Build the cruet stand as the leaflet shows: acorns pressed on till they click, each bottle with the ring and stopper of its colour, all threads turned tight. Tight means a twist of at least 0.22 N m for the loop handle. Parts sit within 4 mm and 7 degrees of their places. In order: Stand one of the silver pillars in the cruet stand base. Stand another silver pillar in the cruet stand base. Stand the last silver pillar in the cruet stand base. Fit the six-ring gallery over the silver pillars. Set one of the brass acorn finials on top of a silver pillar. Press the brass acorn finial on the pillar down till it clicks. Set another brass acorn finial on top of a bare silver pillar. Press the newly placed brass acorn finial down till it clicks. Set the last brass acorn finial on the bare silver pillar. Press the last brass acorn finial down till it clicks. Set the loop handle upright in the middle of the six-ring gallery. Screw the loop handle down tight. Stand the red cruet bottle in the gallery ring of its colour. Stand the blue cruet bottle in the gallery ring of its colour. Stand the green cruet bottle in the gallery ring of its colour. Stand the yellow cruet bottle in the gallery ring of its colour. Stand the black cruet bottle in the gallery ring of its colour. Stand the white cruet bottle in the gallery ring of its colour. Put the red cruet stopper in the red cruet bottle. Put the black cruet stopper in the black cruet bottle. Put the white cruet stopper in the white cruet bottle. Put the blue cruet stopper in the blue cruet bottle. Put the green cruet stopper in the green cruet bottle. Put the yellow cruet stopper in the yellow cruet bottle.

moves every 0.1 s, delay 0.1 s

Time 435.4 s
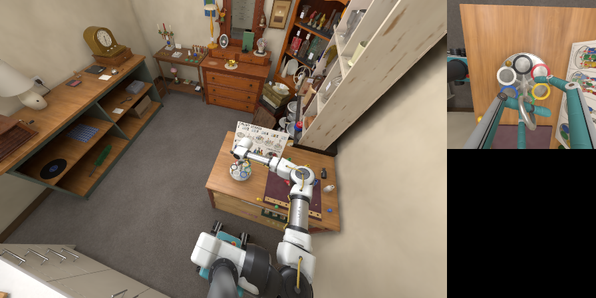C557 R532764387499600500573500568076t500554652i535520700m465520700e587662319

hold
R497504499499516500500
R496504500499528500500
R496504500499528500500
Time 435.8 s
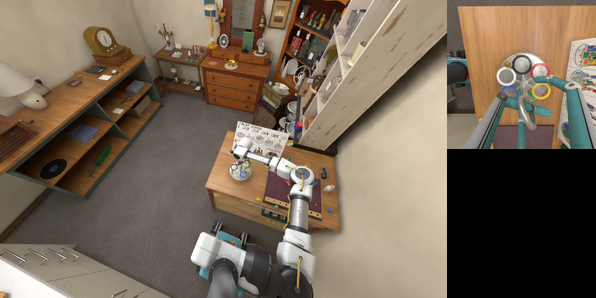C557 R532764387499600500584501555076t500554653i535520700m465520700e586662319

hold
hold
hold
hold
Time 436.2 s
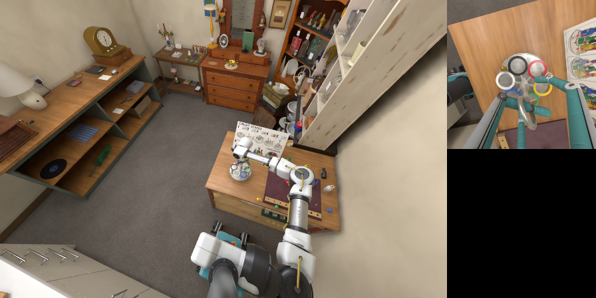C557 R531764388499600501588501548076t500554653i535520700m465520700e586663319

R498502497499487499500e498499501
R500501495499470499500
R501499494499453499500
R502498493500443499500e505497498
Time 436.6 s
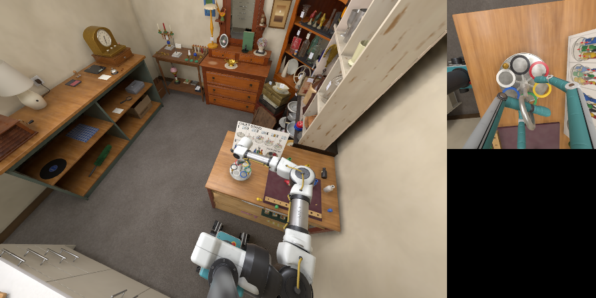C557 R532763386500600500567500574075t500552655i535520700m465520700e587661318

R502496490500442500500t500497504
R501495486500447500500t500499502
R499492480500464500500t500502499
R497489476t500504495
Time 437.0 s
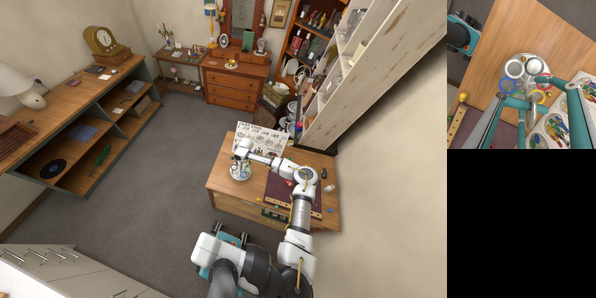C557 R533762382500600500521500598075t500551657i535520700m465520700e590660316

R496487474
R495486473t500501498e514488493
R495486474t500499501e512487494
R495485476
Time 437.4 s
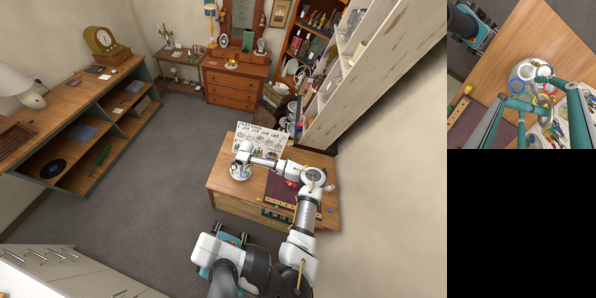C557 R532758374500600500515500599076t500554653i535520700m465520700e595655314

R496479482
R497473487
R498464493
R498459497
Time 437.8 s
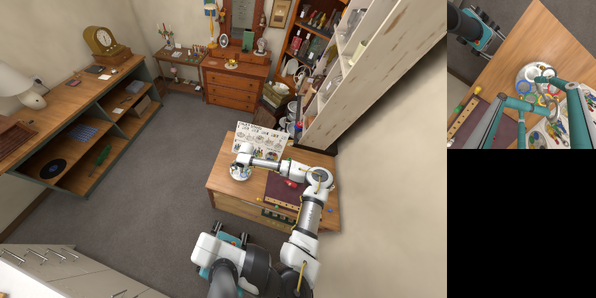C557 R531748369500600500516500599076t500553654i535520700m465520700e598651312

R498461499
R499466501e499480498
R499478501e500487498
hold
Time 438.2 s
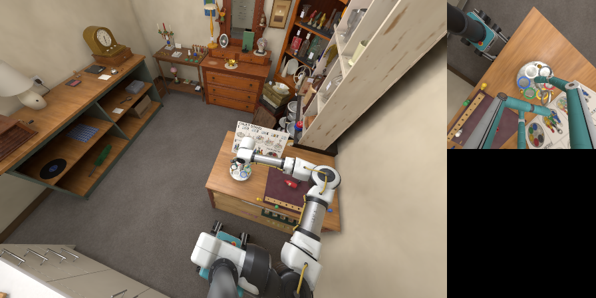C557 R531739369500600500516500599076t500553654i535520700m465520700e599644311

hold
hold
hold
hold
R514505498499506499500t500443540i489493500m511493500
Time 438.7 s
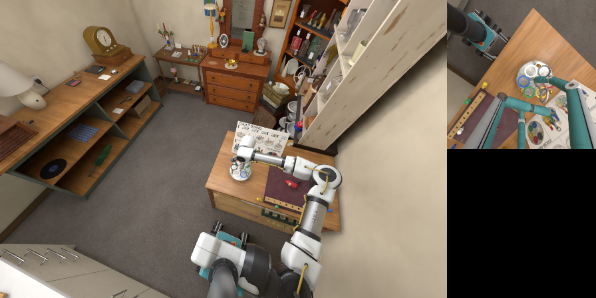C557 R531738369500600500516500599076t500553654i535520700m465520700e599644311

R531510497499515498500t500423543i493496500m507496500
R554518495499527498500t500433529i501501500m499500500
R569522494499536497500t500459508i507504500m493504500e535507476
R578526493499543496500t500480503e536507473
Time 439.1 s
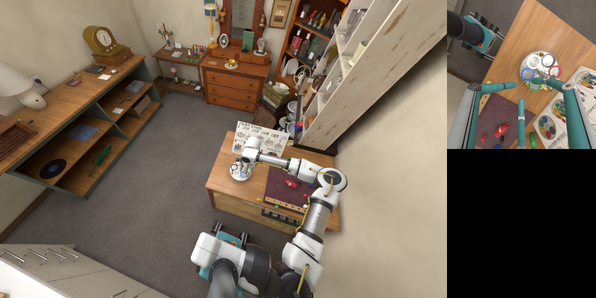C557 R549744368502600498545501589060t500466699i533519700m467519700e607646306

R580527493499548495500
R580527493500551494500
R580527493500553494500
R580526493501554493500e524511477
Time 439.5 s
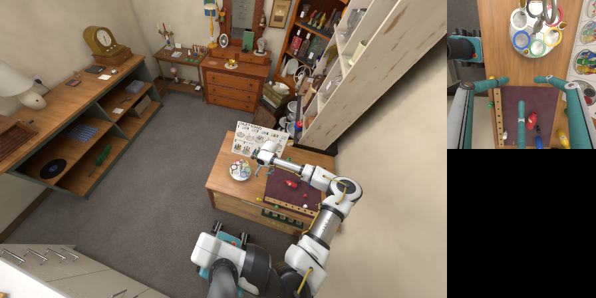C557 R573752366505600496583498556065t500461699i534519700m466519700e617649297

R580526493502554493500e521511479
R580527493502553492500e518513481
R580528493502551492500e516516482
R579529493503549492500e513517484
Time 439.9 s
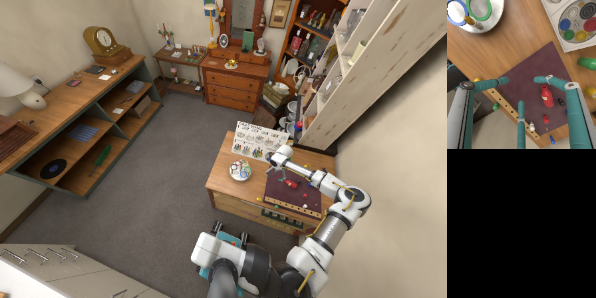C557 R600762364509599492600490498065t500461699i534519700m466519700e624653291

R578529494503545492500e510518487
R568528494503538493500e507519490
R556526495503530494500e504519494
R535524496502519496500e500517500
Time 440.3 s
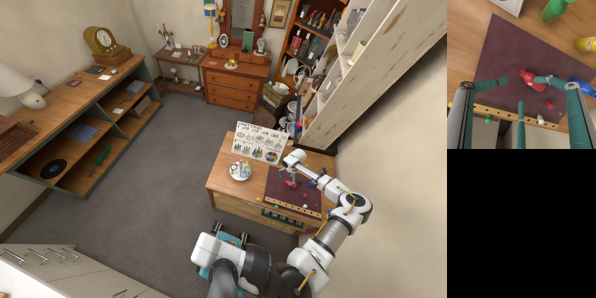C557 R624772362513599490587484453065t500461699i534519700m466519700e626659287

R517520498
R504512499
hold
hold
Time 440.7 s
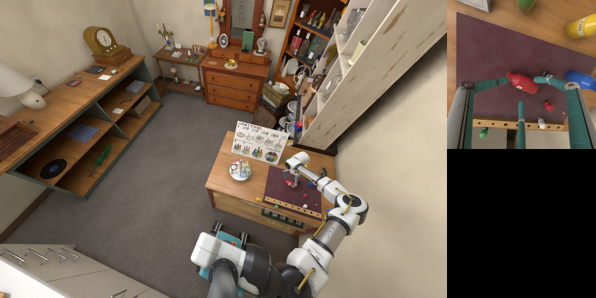C557 R629777362514599490582483445065t500461699i534519700m466519700e626662287

hold
R494505503501500499500
R490510506
R490516506
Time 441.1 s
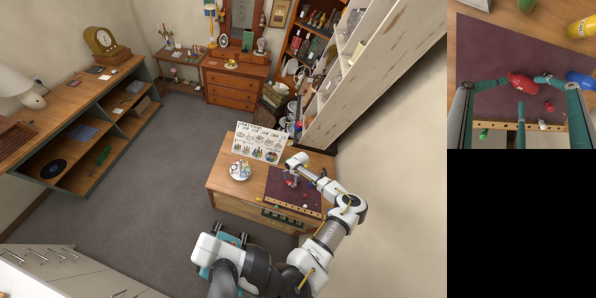C557 R627778363514599490582483445065t500461699i534519700m466519700e625663289

R494517503500500499500
R497516500
R499515499
R499513499
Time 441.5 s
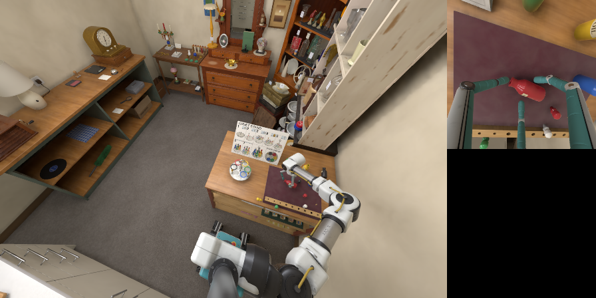C557 R626784364515598490582482445065t500461699i534519700m466519700e623667290

R499511499
R499507499
hold
hold
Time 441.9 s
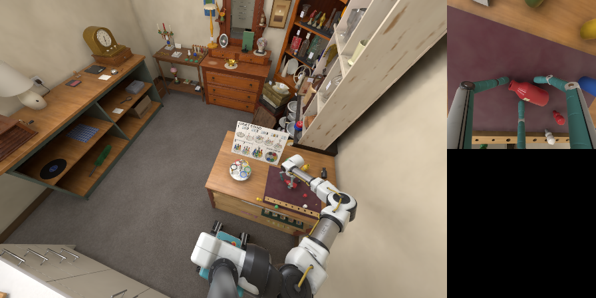C557 R627788364515598490582482445065t500461699i534519700m466519700e622669291

hold
Ri489494500m511494500
hold
Ri489494500m511494500
hold
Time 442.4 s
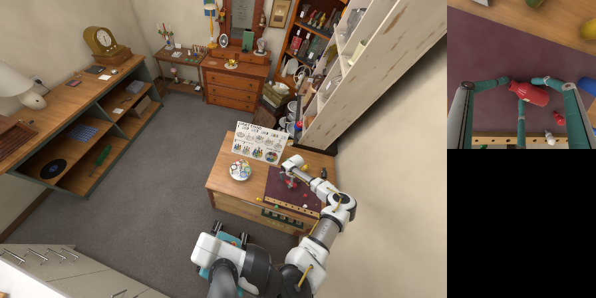C557 R627788364515598490582482445051t500461699i525514700m475514700e622669291

Ri493496499m508496499
Ri490495498m511495498
Ri488495497m514494497
Ri485496496m516495496
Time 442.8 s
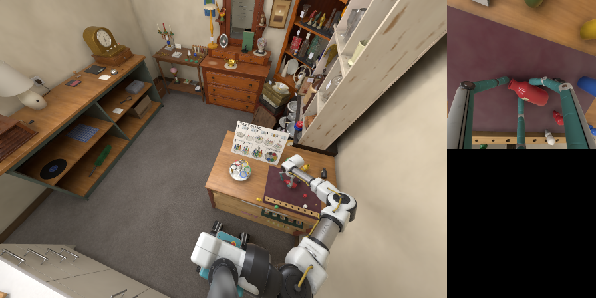C557 R627788364515598490582482445048t500461699i524511700m476511700e622669291

Ri484498496m516497496
Ri482499496m517499496
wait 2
R499494499
R499490499
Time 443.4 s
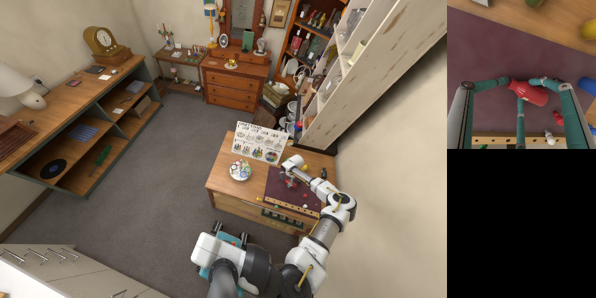C557 R627788364515598490582482445048t500461699i524512700m477511700e622669291

R499486499
R499485499e502492498
R499488499e501493499
hold
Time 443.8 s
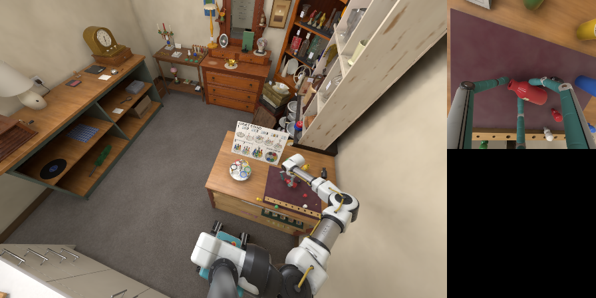C557 R627784364515598491582482445048t500461699i524512700m477511700e623666290

hold
hold
R498487500
R496477501502500502500
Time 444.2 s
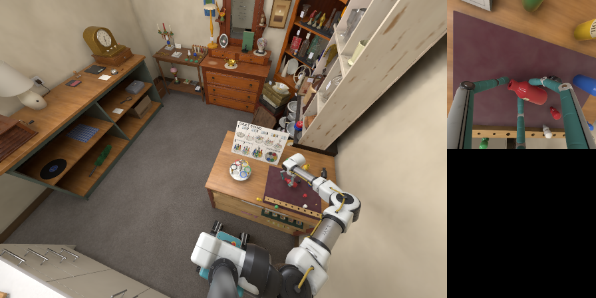C557 R626782364515598491582482445048t500461699i524512700m477511700e623665290

R487472505506499509500
R477476508510499517500
R468484513514499523500
R463490516517500527500e517508473
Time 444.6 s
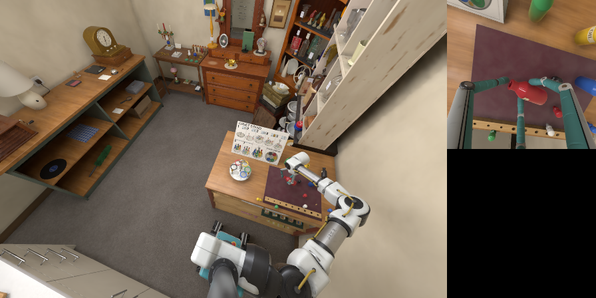C557 R620775367500600500584500445048t500461699i524512700m477511700e628663284

R462494516518500529500
R463496516519500530500
R464497515519499530500
R466498515520499530500
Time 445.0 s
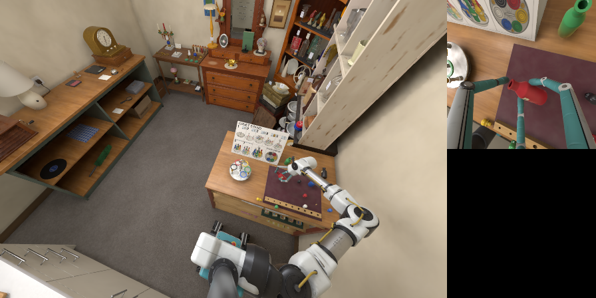C557 R604774375463590522576543451048t500461699i524512700m477511700e633669275

R466499515520500530500
R465500515520500530500
R464501515519500530500
R462501517519500530500
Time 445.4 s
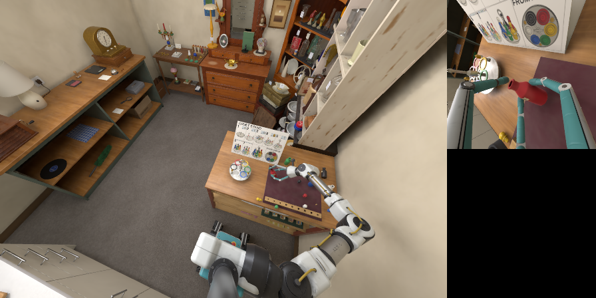C557 R590772381436566539555575464048t500461699i524513700m477512700e633682269

R460502518520500529500
R458504519520500529500
R459507518518500526500e458564514
R464510516515500522500e452559518
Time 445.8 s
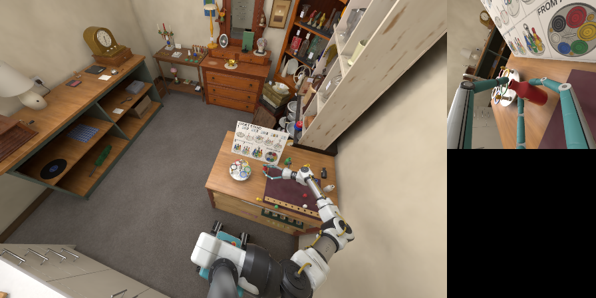C557 R577772388421536549531593481048t500461699i523513700m477512700e623702271

R475512510510500515500
R486513504
R494508500
hold
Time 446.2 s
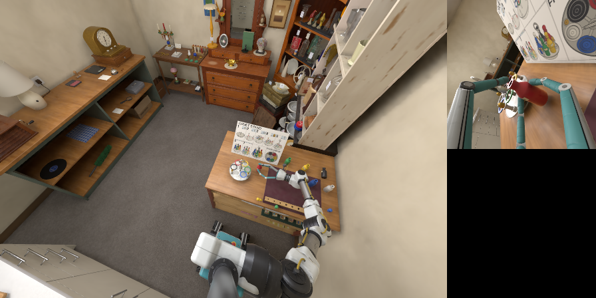C557 R571776390417521552518598489049t500461699i523513700m477512700e613713275

hold
R498499499
hold
hold
R498502500
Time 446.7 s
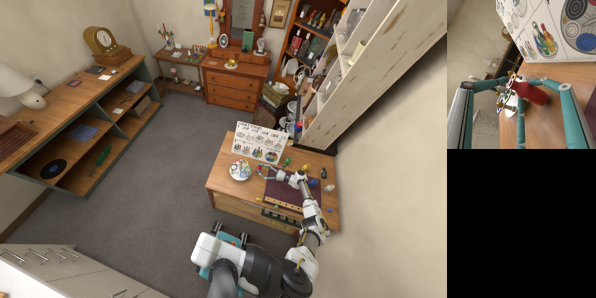C557 R571776390417521552518598489049t500461699i523513700m477512700e613714275

R497505501
R496508502501500500500
R496508501
R497505499
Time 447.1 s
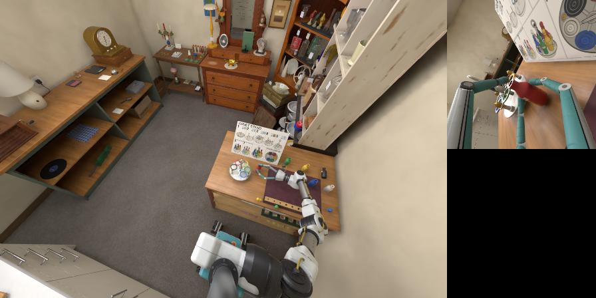C557 R571779391417521552518598490049t500461699i523513700m477512700e610715278

R497502497
hold
hold
hold
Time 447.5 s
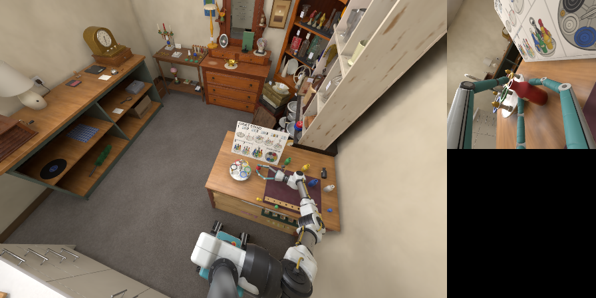C557 R571780391417521552518598490050t500461699i525512700m475512700e610715278

Ri498500499m502501499
Ri499500500m501500500
Ri500501500m500501500
Rt500498500i500501500m500501500
R498499499t500497500i501502500m499502500
Rt500497500i502502500m498502500
Rt500494500i506505500m495504500
Rt500496500i509507499m491506499
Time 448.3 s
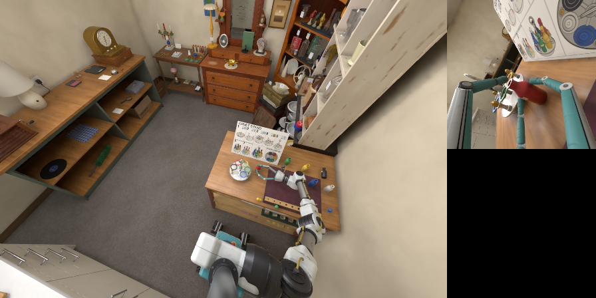C557 R570780391417521552518598490058t500457699i528514700m473514700e610715278

Rt500499500m492506499
Rt500502500
Rt500504500i501501500m499502500
R499497499t500504500
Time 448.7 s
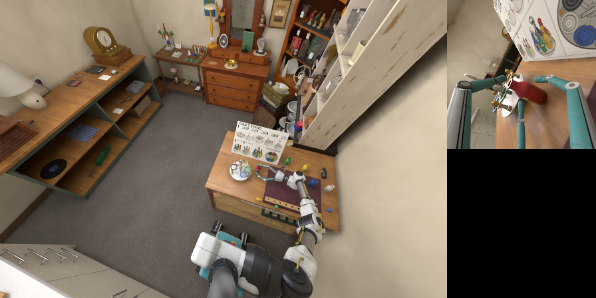C557 R570780391417521552518598490069t500457699i535520699m465520700e610715278

R499495499499500498500t500504500
R498490500495500491500t500502500i499500500
R497484501489499482500
R494480502484498470500
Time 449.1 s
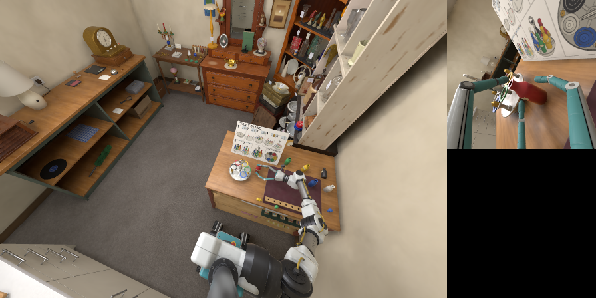C557 R570778391419530550526595485067t500460699i535520700m465520700e615712275

R491479502480497460500e540422511
R488481502479495452500
R488483503479492448500
R489488504479488447500
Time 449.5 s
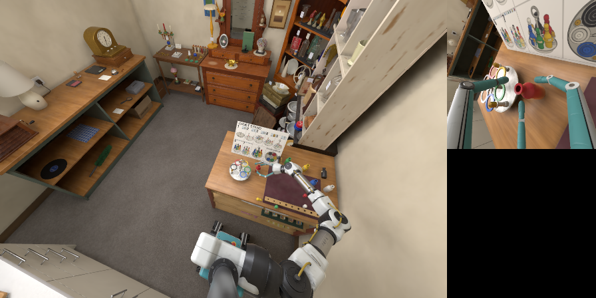C556 R568775391447579531573561469067t500460699i534520700m465520700e624685283

R492491505479485447500
R495493506480483453500
R496494505482483460500e435472561
R497495503486488473500
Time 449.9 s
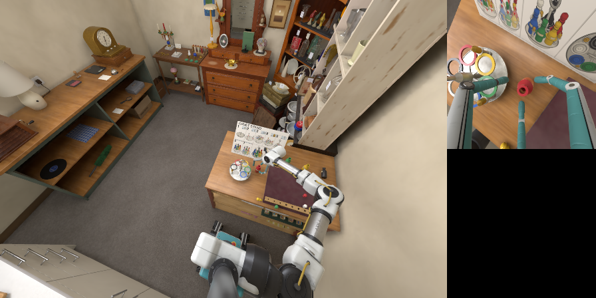C557 R570775391492600505597509478067t500460699i534520700m465520700e609669304

hold
hold
hold
hold
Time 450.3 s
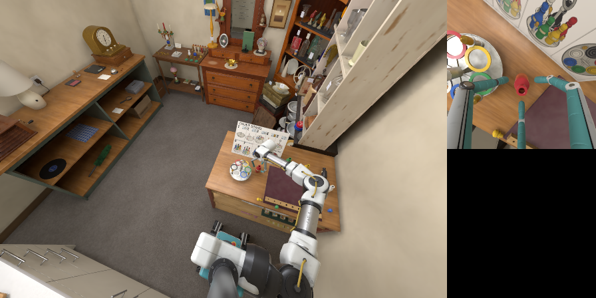C557 R571774390500600500598500481067t500460699i534520700m465520700e602667310

hold
Rt500504500i496497500m504497500
Rt500505500
Rt500505500i496497500m504497500
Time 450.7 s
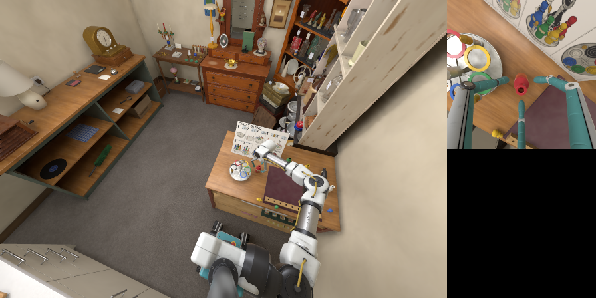C557 R571775390500600500598500481060t500463700i532518700m468518700e601667310

Rt500505500i495498500m505497500
Rt500505500i495498500m505497500
Rt500505500i495497500m505497500
Rt500505500i496497500m505497500
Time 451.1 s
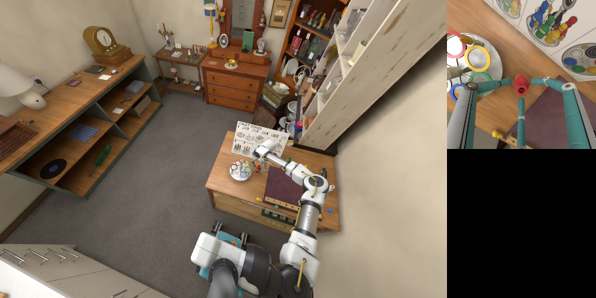C557 R571775390500600500598500481046t500471700i525515700m475514700e601667310

Rt500505500i496497500m505497500
Rt500505500i495497500m505497500
Rt500505500i495497500m505497500
Rt500505500i495497500m505497500
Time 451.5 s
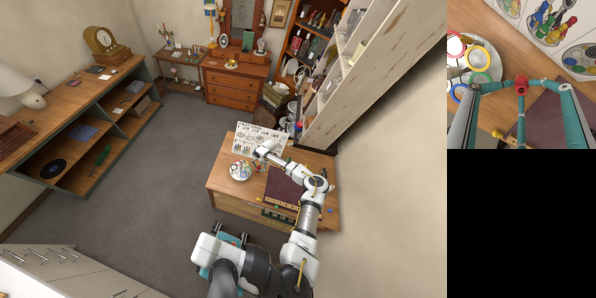C557 R571775390500600500598500481034t500476700i520511700m480511700e601667310

Rt500505500i495498500m505497500
Rt500505500i495498500m505497500
Rt500505500i495497500m505497500
Rt500505500i496497500m505497500
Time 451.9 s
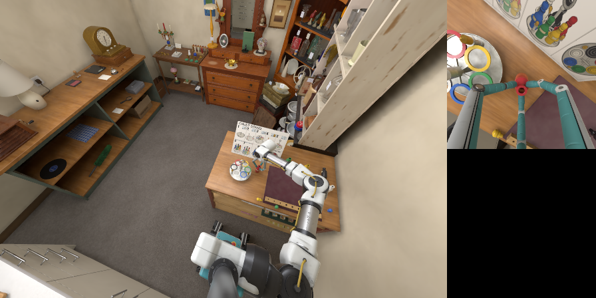C557 R571775390500600500598500481020t500483700i514509700m486508700e601667310

Rt500505500i500499500m501500500
Rt500503499i495497498m505497498
Rt500510496i485491494m515491494
Rt500517493i475486489m524486489
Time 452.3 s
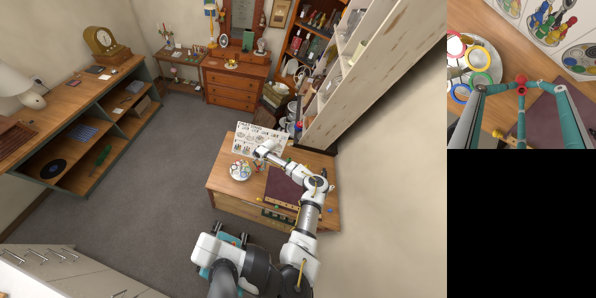C557 R571775390500600500598500481017t500485699i514508700m488507700e601667310

Rt500520492i473485488m527485488
R499494499500499500500m526485488
R499481499500497500500i474484488
R498462501500493500500t500518493
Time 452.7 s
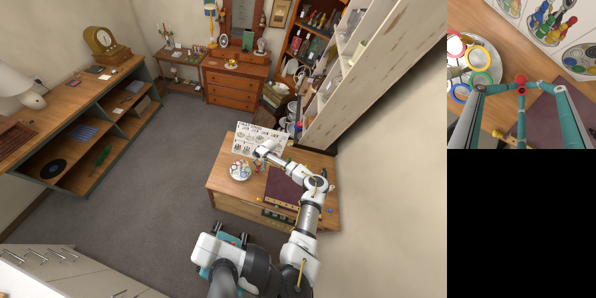C557 R571773390500600500598500482015t500487698i513508699m489507699e602666310

R497442503500487500500
R496431506500482500500e502466500
R495431511500479500500e496468503
R493441518500479499500e486475508
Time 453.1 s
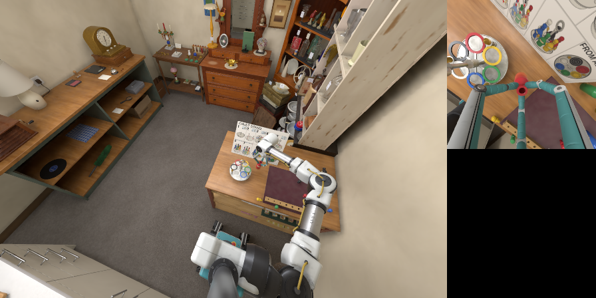C557 R570751393499600500600501502015t500487698i513508699m489507699e603656309

R489458526500481499500e475488514
R481475529500482500500e466498520
R468487528500481500500e459505523
R452495520500479500500e458506521
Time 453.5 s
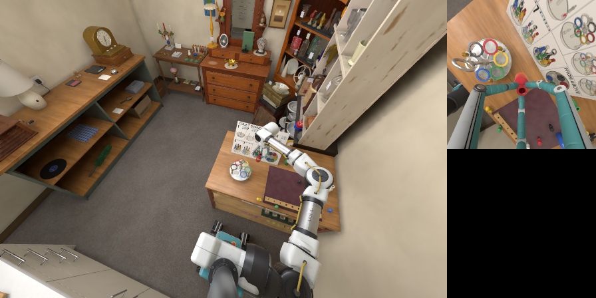C557 R563742402499600500597501524015t500487698i513508699m489507699e593652314

R436498509500476499500e459504518
R427500499501475499500
R424505493501475499500
R431512491501477500500
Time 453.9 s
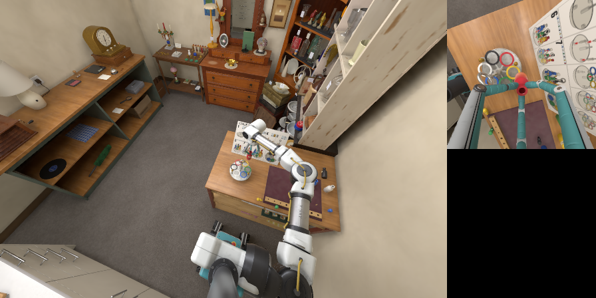C557 R541743403500600501586499550015t500487698i513508699m489507699e582653320

R448520493500482500500
R466524495500488501500
R483523497500494501500e488515504
R493518498e493509502
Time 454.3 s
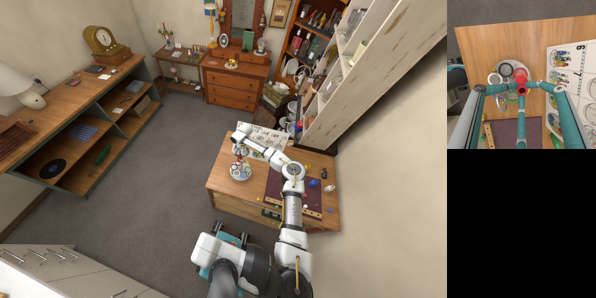C557 R530750401500600500579500562015t500487698i513508699m489507699e575658322

Re496504501
hold
hold
hold
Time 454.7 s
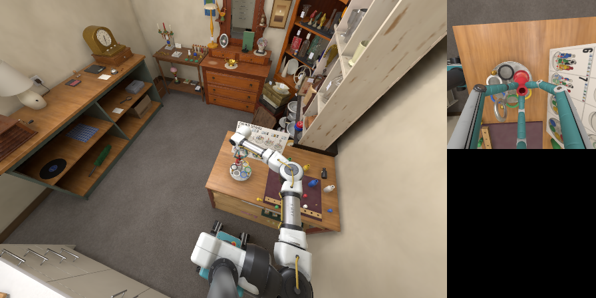C557 R530753401499600500578500562015t500487698i513508699m489507699e575659322

hold
R499501498501500497500
R499505496502500495500
R498510496
R498514497
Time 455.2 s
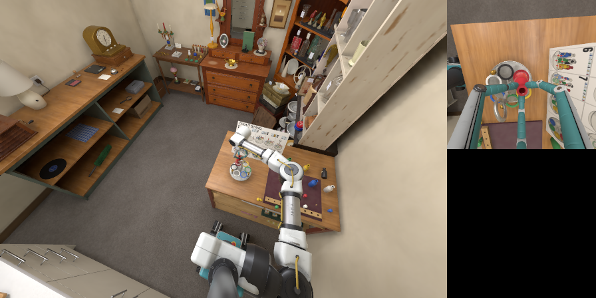C557 R530755400503600502578496562015t500487698i513508699m489507699e574659322

R499520499501500499500
R499525500
R499526499
R499523499
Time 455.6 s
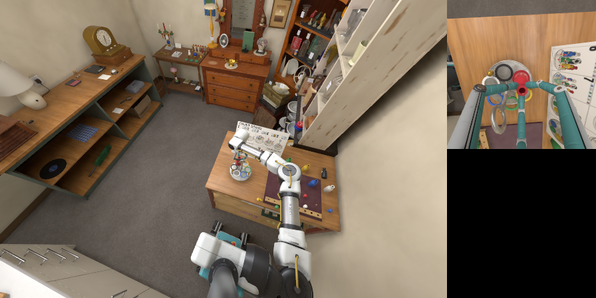C557 R530761401504600502578496562015t500487698i513508699m489507699e573664322

R499515499t500517494i473484487m526485487
R499507499
hold
hold
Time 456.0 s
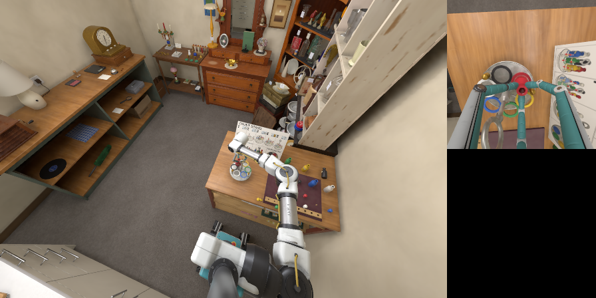C557 R530767400504600503578495562015t500486698i513508699m489507699e572667322

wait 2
Rt500509498i486492495m514493495
Rt500499500i500500501m500500501
Ri501500500m499500500
Rt500499499i501501499m499500499
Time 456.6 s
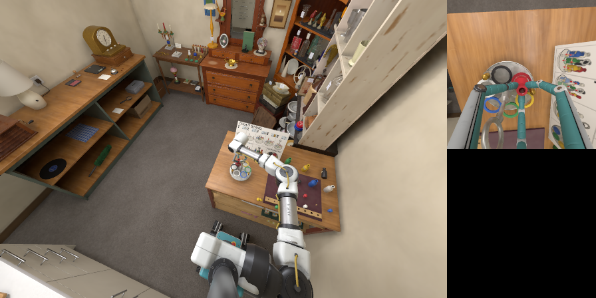C557 R530766401504600503578495562019t500484699i514509700m487508700e572667322

Rt500499500i501501499m499501499
Rt500498500i502501500m498501500
Rt500492500i505503500m493504500
Rt500493500
